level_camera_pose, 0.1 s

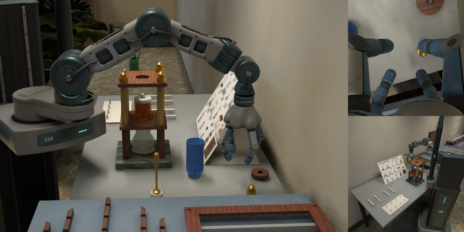R 204 620 1330, -1 100 0, 43 1 -90, 62, tips 0 -41 157, 40 0 157, 0 40 157, -40 0 157. Base. Camera 1459, 0 35 94, 100 0 0
R551655582499600500543501410062t500500500i500500500m500500500r500500500 B500500500

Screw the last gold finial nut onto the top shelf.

R556663576500600500543500409062m500501500
